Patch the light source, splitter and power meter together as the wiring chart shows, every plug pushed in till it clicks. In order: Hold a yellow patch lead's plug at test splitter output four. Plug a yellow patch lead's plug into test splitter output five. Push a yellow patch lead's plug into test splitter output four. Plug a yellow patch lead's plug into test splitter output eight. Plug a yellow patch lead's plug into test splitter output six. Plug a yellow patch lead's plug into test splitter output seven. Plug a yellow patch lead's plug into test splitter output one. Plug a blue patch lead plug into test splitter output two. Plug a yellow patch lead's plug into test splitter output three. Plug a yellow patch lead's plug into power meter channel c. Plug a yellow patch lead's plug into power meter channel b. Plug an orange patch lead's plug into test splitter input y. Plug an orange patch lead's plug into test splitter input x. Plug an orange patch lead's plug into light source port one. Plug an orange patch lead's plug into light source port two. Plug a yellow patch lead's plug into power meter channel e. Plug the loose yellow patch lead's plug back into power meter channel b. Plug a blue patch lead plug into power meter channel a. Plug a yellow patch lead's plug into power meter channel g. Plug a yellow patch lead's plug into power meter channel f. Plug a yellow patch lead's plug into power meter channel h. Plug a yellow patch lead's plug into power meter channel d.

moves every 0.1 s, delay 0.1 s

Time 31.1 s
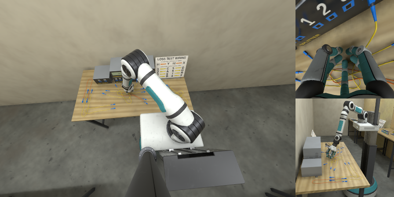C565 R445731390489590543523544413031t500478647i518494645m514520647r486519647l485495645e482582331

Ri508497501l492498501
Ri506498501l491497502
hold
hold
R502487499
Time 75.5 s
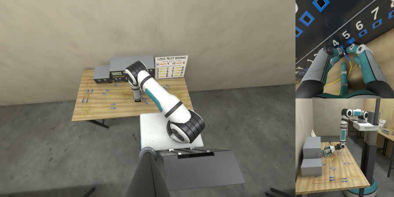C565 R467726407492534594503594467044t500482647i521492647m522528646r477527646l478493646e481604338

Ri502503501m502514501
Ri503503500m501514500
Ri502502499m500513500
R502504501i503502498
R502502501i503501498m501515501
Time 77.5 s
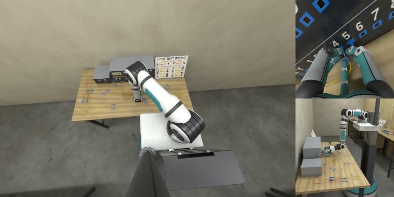C565 R468726406492533594503595467034t500482647i516495646m520527649r486518649l482494646e481605337

hold
hold
R501499499
hold
hold
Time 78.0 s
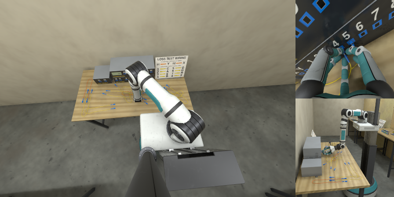C565 R468726406492533594503595467028t500482647i517495646m520527649r492512647l482494646e481605337

Rm496495501
hold
Rm496495501
Rm495493499
Rm494492498
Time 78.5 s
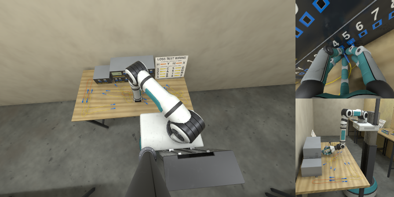C565 R468726406492533594503595467025t500482646i517495646m517522650r492512647l482494646e481605337

Rm494492497
Ri501500501m495493498
hold
Ri502499501m498498499
Ri502499501
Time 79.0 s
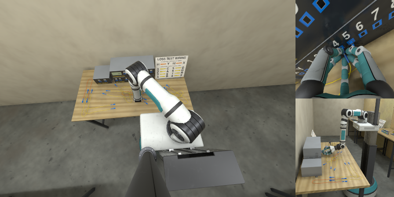C565 R468726406492533594503595468016t500482646i517494647m509512647r492512647l482494646e481605337

hold
Ri501500500
Ri500501500
Ri500502499
Ri499503499
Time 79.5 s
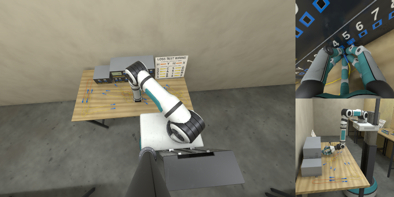C565 R468726406492533594503595468015t500482646i518494647m508511647r492512647l482494646e481605337

Ri501501499m499498500r501498500l506502500
Ri494503500
Ri494503500l506502500
Rl505502500
Ri494502499l503501500
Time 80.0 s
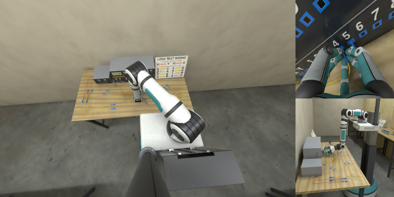C565 R468726406492533594503595467013t500482646i514496647m508510647r492510647l487496647e481605337

Ri495501500
Ri497500500
hold
Ri500501499
hold
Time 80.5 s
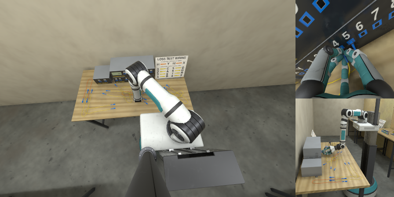C565 R468726406492533594503595467013t500482646i510496647m508510647r492510647l489496647e481605337

hold
Ri489504493m504505500r496505500l512504493
hold
Ri488504492m504505500r496505500l513505492
Ri488504491m504505500r496505500l512504491
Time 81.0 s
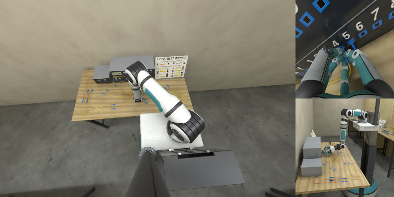C565 R468726406492533594503595468020t500482646i505499643m511514647r489514647l495499644e481605337

Ri491502493m504505500r496505500l509502493
Ri492501495l508501494
Ri492500495m501502500r499502500l508500495
Ri492500495l508500495
hold
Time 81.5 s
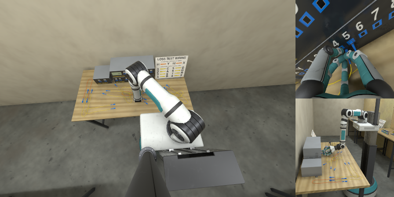C565 R468726406492533594503595468028t500482646i505501643m514519647r486519647l494501643e481605337

Ri492500495
hold
hold
Rt500502500
hold
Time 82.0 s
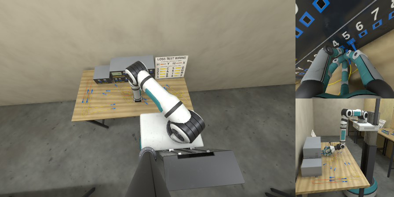C565 R468726406492533594503595467028t500482647i505501643m514519647r486520647l494501643e481605337

hold
hold
hold
hold
hold
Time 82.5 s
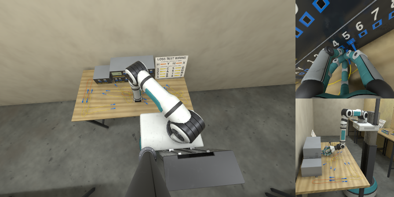C565 R468726406492533594503595467027t500484647i505501643m514519647r486520647l494501643e481605337

hold
hold
R501500497495500500500
R502502495490500499500
R502503494487500499500
